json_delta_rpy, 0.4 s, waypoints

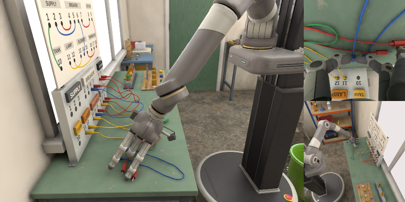R 673 337 22, 51 -13 -85, 29 96 3, 6, tips 0 -17 159, 30 111 168, 0 11 160, -30 101 173. Camera 623 925 479, -5 -91 -41, -100 7 -4

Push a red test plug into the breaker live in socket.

{"arm": {"position": {"x": -32.5, "y": -9.8, "z": 24.1}, "rotation": {"roll": -1.1, "pitch": 0.1, "yaw": 0.1}, "grip": 0.00, "thumb": {"thumb_x": 0.0, "thumb_y": 18.5, "thumb_z": -12.0}, "index": {"index_x": 0.0, "index_y": -12.3, "index_z": 7.2}, "middle": {"middle_x": 0.0, "middle_y": -26.5, "middle_z": -18.0}, "ring": {"ring_x": 0.0, "ring_y": -8.6, "ring_z": 3.8}}}
